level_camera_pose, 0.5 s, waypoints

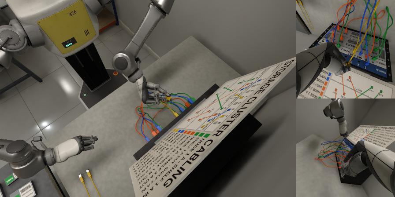R -253 703 84, 47 85 23, 80 -52 30, 8, tips 16 34 134, 17 68 135, 7 47 80, -11 43 71. L 74 612 255, 97 11 -24, 24 -75 62, 0, tips 17 -41 135, 17 -62 137, 7 -49 68, -11 -47 60. Base. Camera 941, -1 93 38, 100 1 0
R437676271547585523580448530008t500500500i500500500m500500500r500500500 L519653314597511476524425562000t500500500i500500500m500500500r500500500 B500500500

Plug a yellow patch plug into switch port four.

Ri500501500m500501500r500500499 L515664309599514490516403519000t510464482i508538481
